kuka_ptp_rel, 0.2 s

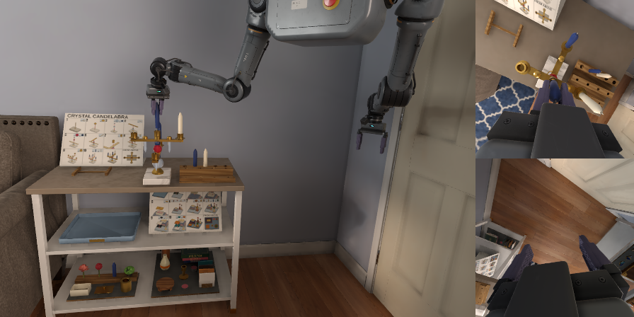R joints 25 -10 -21 60 -2 -86 26, 533 -33 948, 0 0 -100, 0 -100 0, 94. L joints 6 19 107 92 29 -94 -72, -54 760 1066, 14 30 -94, 90 -43 0, 22. Torso joints 660. Base. Camera -938 -453 1225, 75 61 -24, 64 -77 5

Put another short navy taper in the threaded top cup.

L: PTP_REL {A1 0.76, A2 -0.11, A3 0.76, A4 -0.90, A5 -0.43, A6 1.38, A7 -0.59}
L: GRIP(11.9)
